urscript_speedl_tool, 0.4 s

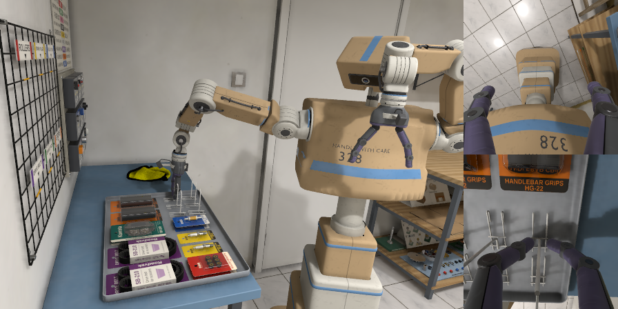R -201 535 1204, -10 99 -4, -34 1 94, 17, tips 0 -17 146, 0 16 146. L 418 227 816, 0 100 0, -100 0 9, 126, tips 0 75 146, 0 -74 147. Base. Camera 566, 2 28 96, 100 -7 0

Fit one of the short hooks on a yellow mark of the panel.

speedl(in_tool([-0.002, 0.001, 0.010, 0.00, 0.00, 0.00]), a=5) # right
rq_move(219) # right
set_thumb([0.000, 0.000, 0.000]) # right
set_index([0.000, 0.000, 0.000]) # right
speedl(in_tool([0.000, 0.000, 0.000, 0.00, 0.00, 0.00]), a=5) # left
rq_move(0) # left
set_thumb([0.000, 0.000, 0.000]) # left
set_index([0.000, 0.000, 0.000]) # left
set_base([0.000, 0.000, 0.000])
